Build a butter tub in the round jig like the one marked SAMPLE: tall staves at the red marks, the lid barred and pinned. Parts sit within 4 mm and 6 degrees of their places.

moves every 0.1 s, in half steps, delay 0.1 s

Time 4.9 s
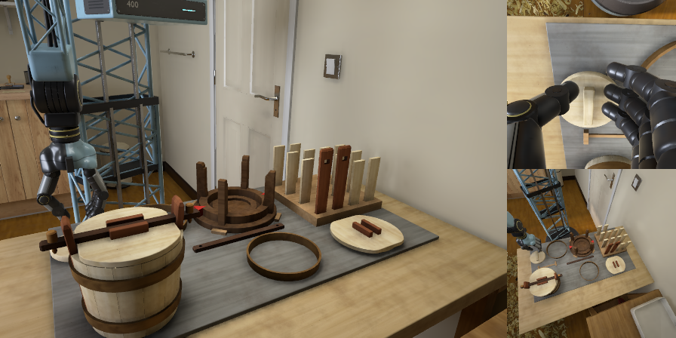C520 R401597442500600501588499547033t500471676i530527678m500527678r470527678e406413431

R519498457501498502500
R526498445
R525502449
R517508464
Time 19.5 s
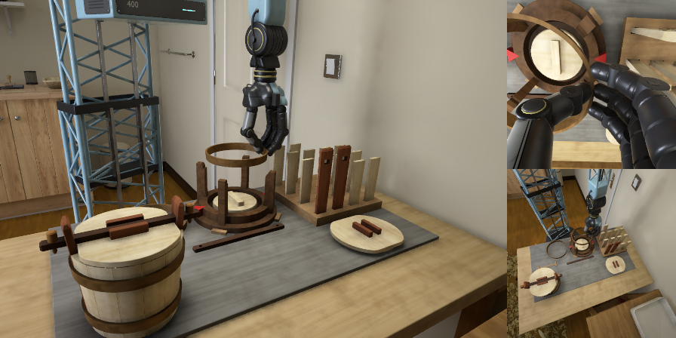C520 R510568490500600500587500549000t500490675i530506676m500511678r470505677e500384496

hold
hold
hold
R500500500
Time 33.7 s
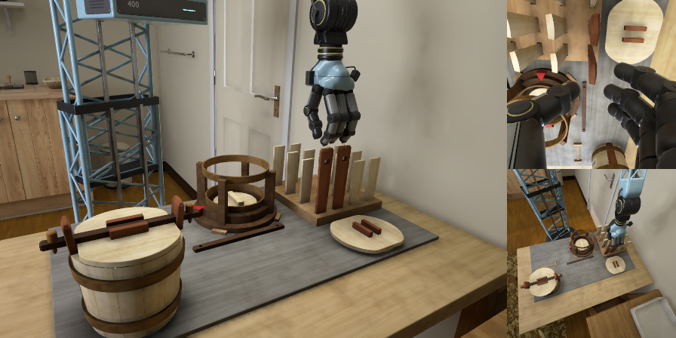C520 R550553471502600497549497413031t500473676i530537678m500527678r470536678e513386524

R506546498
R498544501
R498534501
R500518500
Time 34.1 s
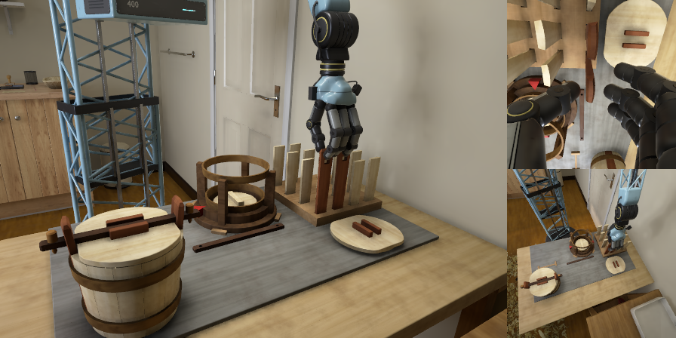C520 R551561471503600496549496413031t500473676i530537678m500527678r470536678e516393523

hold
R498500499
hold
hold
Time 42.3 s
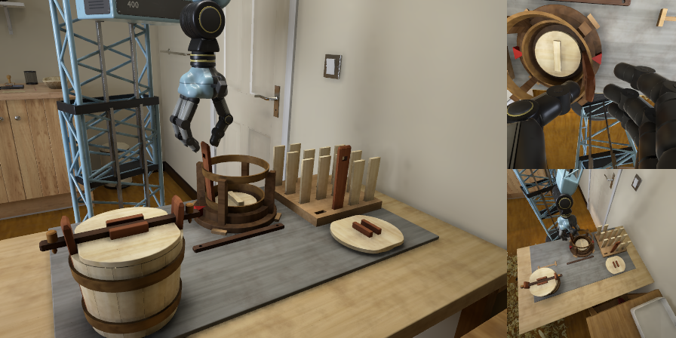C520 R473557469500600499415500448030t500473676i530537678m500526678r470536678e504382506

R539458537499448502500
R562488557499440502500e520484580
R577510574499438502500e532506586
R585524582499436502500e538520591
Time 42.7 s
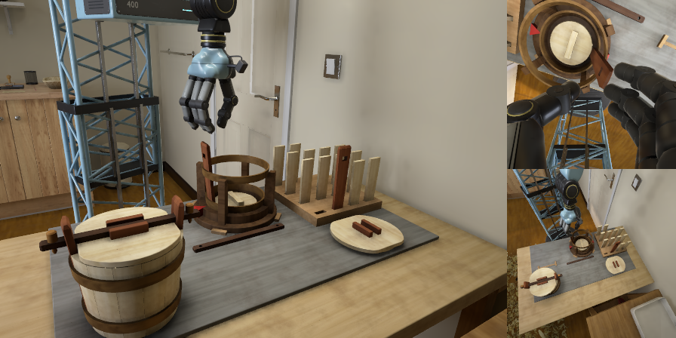C520 R480548476500600498437498422030t500473676i530537678m500526678r470536678e503372518

R588528583500436500500e538524591
R587530582500438500500
R589530581498440501500
R587532582498438501500
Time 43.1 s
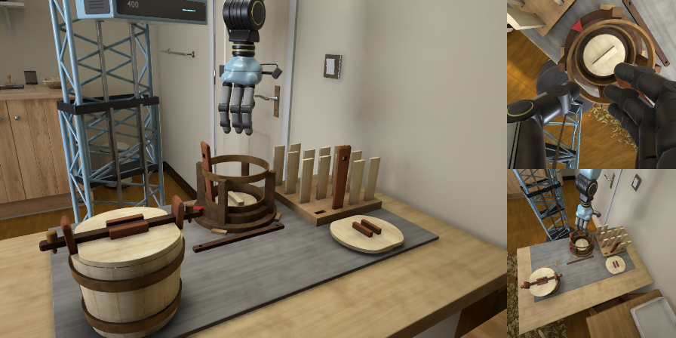C520 R498553493500600497478497402030t500473676i530537678m500526678r470536678e511377537

R587530582498438499500
R585528580499440498500
R576530572499444498500e514530571
R556534553500454500500e516536556
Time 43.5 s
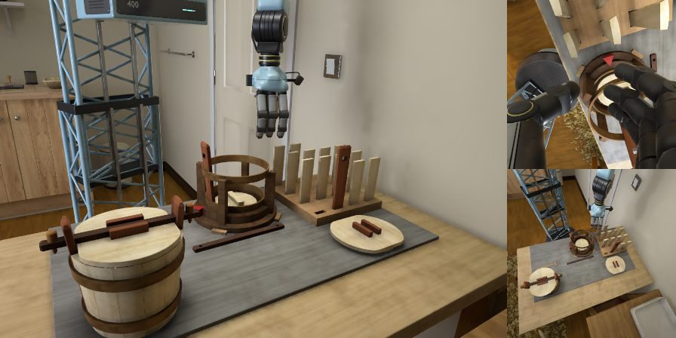C520 R516560510501600496523496403030t500473676i530537678m500526678r470536678e515382553

R533540530498464501500
R514544513499478498500
R502548501499490498500
R499542498
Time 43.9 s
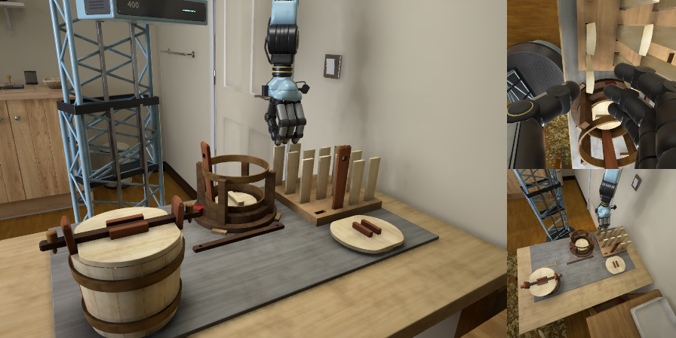C520 R525568518502600496548496412030t500473676i530537678m500526678r470536678e519391561

R499532498
R499516498
R499504498
hold
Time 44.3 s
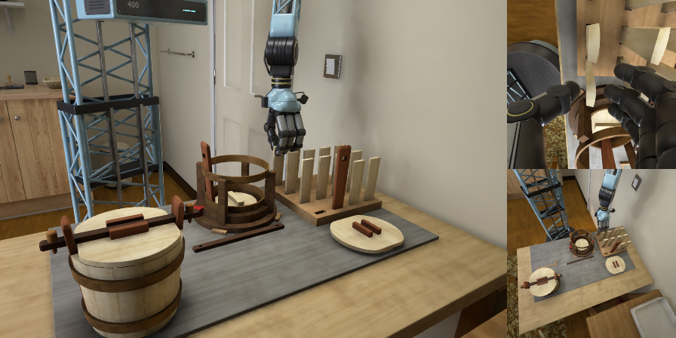C520 R525575517502600496549495413030t500473676i530537678m500526678r470536678e521398562

hold
R500500500t500510500m500495501
Rm500493500
Rt500509500m500493500
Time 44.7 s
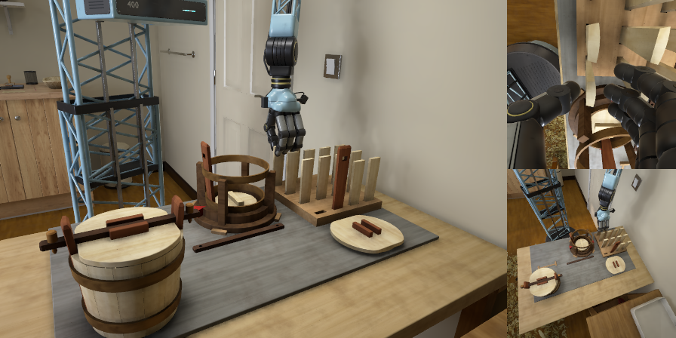C520 R525575517502600496549495413029t500474676i530537678m500526678r470536678e521398562

Rm500492499
Rm500492498
Rm500492498
Rm500492498
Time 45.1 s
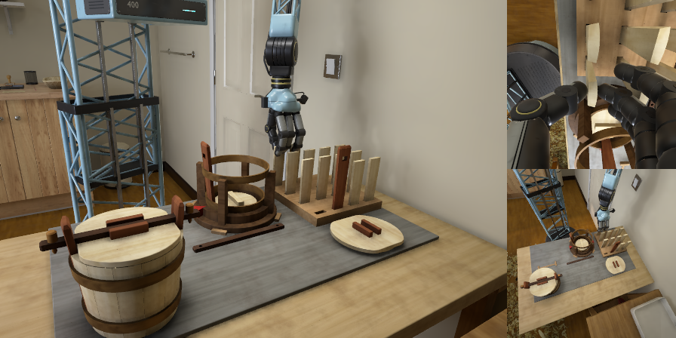C520 R525575517502600496549495413011t500483676i530537678m500517678r470536678e521398562

Rt500502499m500492498
Rt500503499m500492498
Rt500504498m500491497
Rt500506498m500490496
Rt500507497m500489495
R499498498t500508497
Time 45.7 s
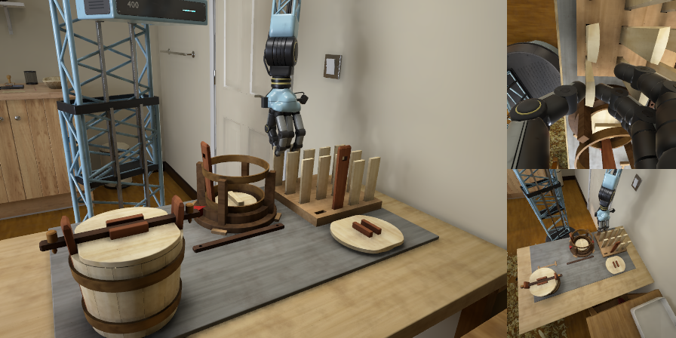C520 R525575517502600496549495413008t500482676i530537678m500513677r470536678e521398562

R499484498
R498466499
R498436499502510499500
R495410495502522501500e459408480
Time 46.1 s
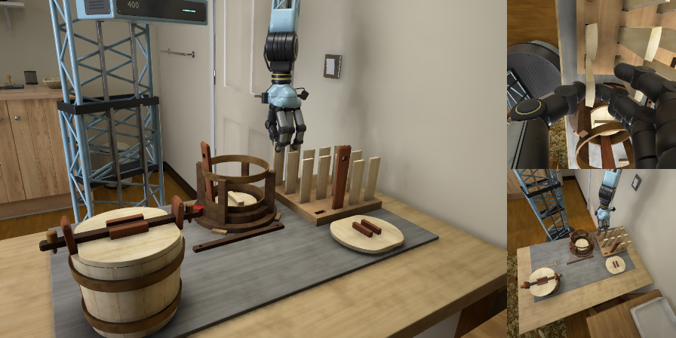C520 R525570517503600496548495413007t500482676i530537678m500512677r470536678e520394562

R489394482502534501500e452404491
R478392473504540501500e451414510
R464398454504548501500
R448408433505552503500
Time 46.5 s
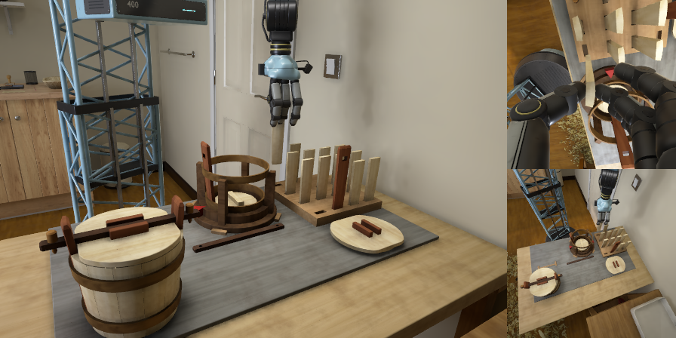C520 R522549513502600498525497403007t500482676i530537678m500512677r470536678e511375560

R433424415507554502500e469454471
R425438403506552500500e477468455
R420454398504548501500
R419466396504546501500
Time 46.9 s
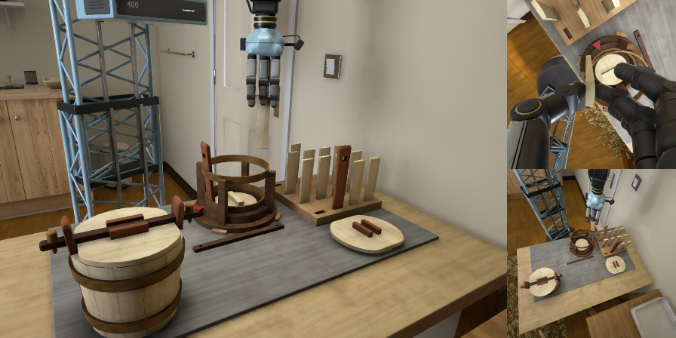C520 R508534496502600501488501401007t500482676i530537678m500512677r470536678e503364554

R419476396504544501500e492498421
R419482396504542501500e497506422
R427490408502538499500e498512428
R440498425502532499500
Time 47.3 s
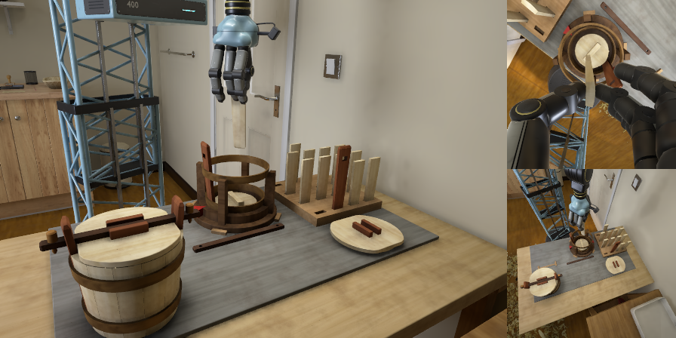C520 R494529477502600503461504408007t500482676i530537678m500512677r470536678e501363538

R462516453502524499500
R483536476500516500500
R492562488500510500500
R492582488e532568452
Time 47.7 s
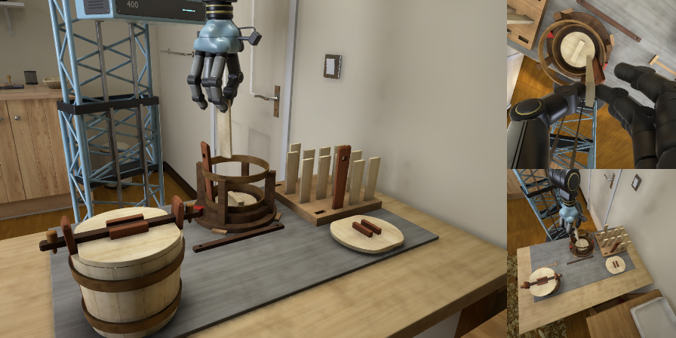C520 R485534466503600504444505417007t500482676i530537678m500512677r470536678e502367525

R487594485
R487594485
R490576488
R493552491e516548475
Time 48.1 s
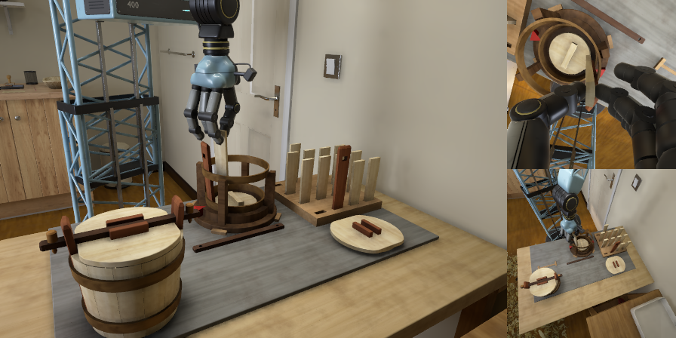C520 R483553463503600505443506418007t500482676i530537678m500512677r470536678e508383514

R496526495e509526489
hold
hold
hold
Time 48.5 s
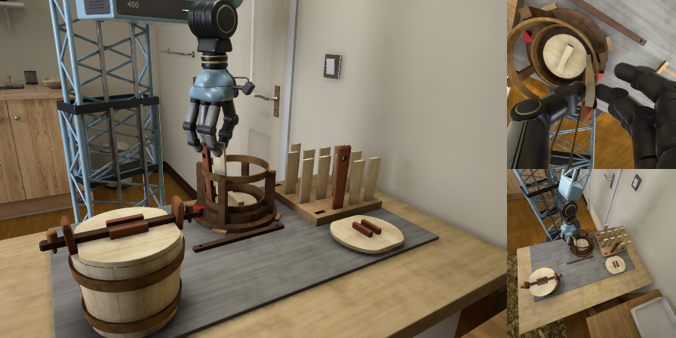C520 R482558462503600504443506418007t500482676i530537678m500512677r470536678e510389510

R496508499500498500500
R492520500
R489530499500498500500
R489534499502498499500
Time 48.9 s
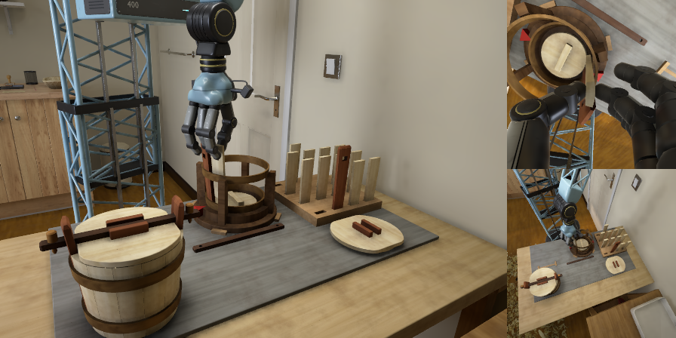C520 R481560462503600504444506417007t500482676i530537678m500512677r470536678e510391509

R494534502
R499536502
R501534502e514534498
R500532500
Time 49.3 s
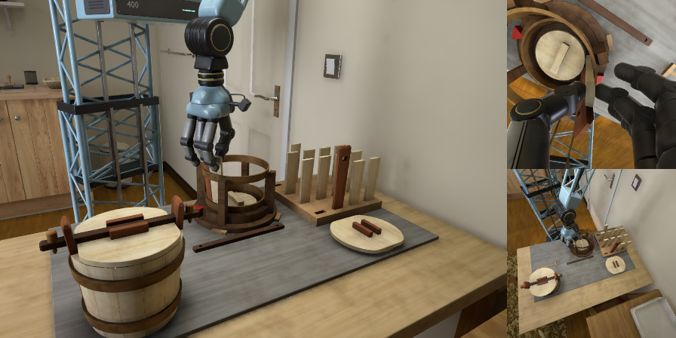C520 R480568463504600505445506417007t500482676i530537678m500512677r470536678e512397505

R501526502
R501522502
R500512500
hold
